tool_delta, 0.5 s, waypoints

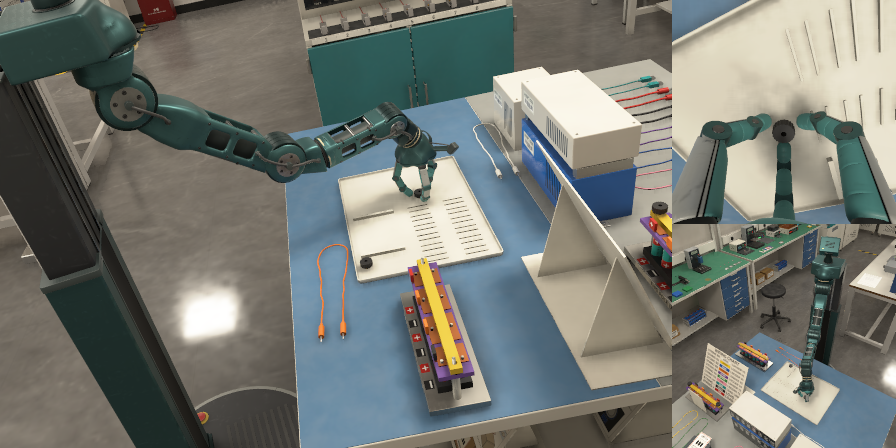R 61 858 1327, 1 100 1, -71 1 -71, 35, tips 0 -26 152, 23 13 152, -22 13 153. Base. Camera 880, -10 57 82, 98 18 0

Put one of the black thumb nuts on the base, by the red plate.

R500500501499500499475t500509500i494496500m508495500 B500500500
